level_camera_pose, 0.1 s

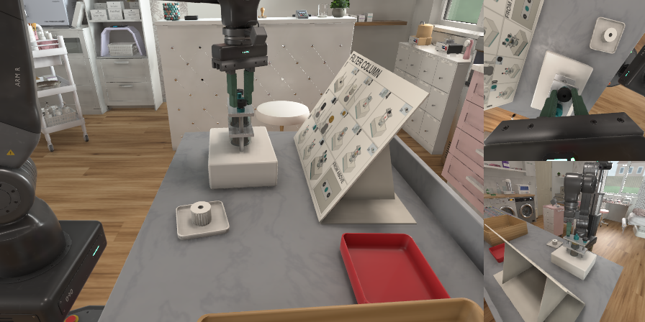R -6 214 701, 0 100 0, -87 0 -49, 27. Base. Camera 413, -1 47 88, 100 2 0
R499554425500600500413500451027 B500500500

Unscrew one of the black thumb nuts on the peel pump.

R498554425500600500448500415000
